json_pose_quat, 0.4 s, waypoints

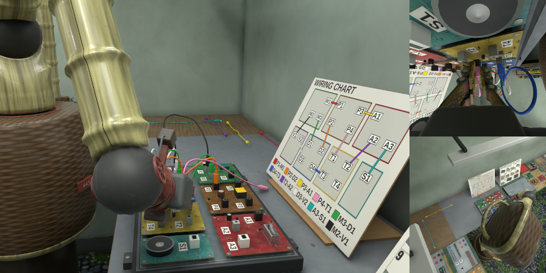R 511 -127 872, -6 87 -49, -100 -7 1, 10. Base. Camera 711 -701 1160, -25 93 -26, 96 26 1
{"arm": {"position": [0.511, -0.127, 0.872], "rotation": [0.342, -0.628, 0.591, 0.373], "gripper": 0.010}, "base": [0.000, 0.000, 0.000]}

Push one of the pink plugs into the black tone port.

{"arm": {"position": [0.511, -0.125, 0.866], "rotation": [0.339, -0.630, 0.593, 0.368], "gripper": 0.000}}
